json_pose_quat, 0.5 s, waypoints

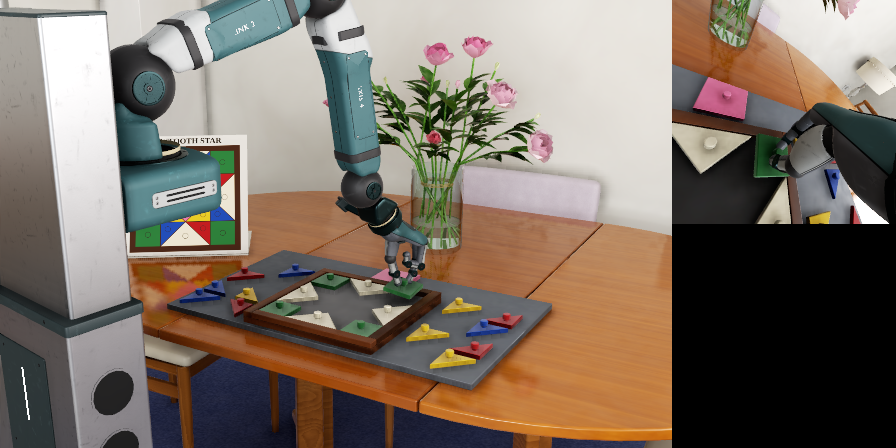R 572 -101 773, 3 8 -100, 94 -34 0, 3, tips 15 34 124, 16 59 125, 7 44 65. Base. Camera -628 -1034 1338, 70 65 -29, 68 -73 -1
{"arm": {"position": [0.572, -0.101, 0.773], "rotation": [0.027, -0.819, -0.573, -0.035], "gripper": 0.003, "thumb": [0.015, 0.034, 0.124], "index": [0.016, 0.059, 0.125], "middle": [0.007, 0.044, 0.065]}, "base": [0.000, 0.000, 0.000]}

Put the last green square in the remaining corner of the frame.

{"arm": {"position": [0.573, -0.099, 0.767], "rotation": [0.027, -0.819, -0.572, -0.035], "gripper": 0.000, "thumb": [0.016, 0.040, 0.122], "index": [0.017, 0.053, 0.123], "middle": [0.007, 0.044, 0.064]}, "base": [0.000, 0.000, 0.001]}
